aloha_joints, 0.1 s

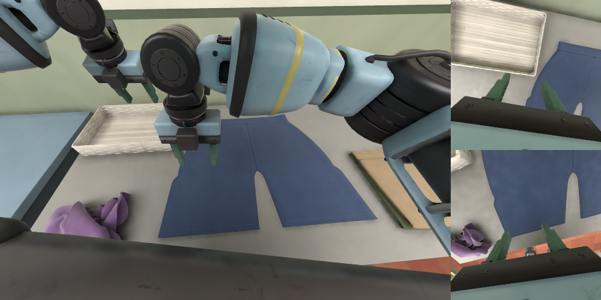R joints 126 -1 -84 92 103 -96 89, 390 88 188, -9 -1 -100, 9 -100 0, 64. L joints 143 50 -101 103 94 -86 57, 552 275 236, 26 3 -97, 10 -100 0, 64. Torso joints 384. Base. Head 5 52. Camera 197 6 479, 61 5 -79, 9 -100 0
[2.497, 0.881, -1.768, 1.793, 1.639, -1.501, 0.993, 0.58, 2.196, -0.018, -1.459, 1.597, 1.791, -1.680, 1.547, 0.58, 0.384, 0.000, 0.000, 0.000, 0.087, 0.908]

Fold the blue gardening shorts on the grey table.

[2.437, 0.783, -1.791, 1.732, 1.553, -1.413, 1.056, 0.54, 2.165, -0.074, -1.485, 1.609, 1.772, -1.646, 1.589, 0.54, 0.384, 0.000, 0.000, 0.000, 0.086, 0.908]
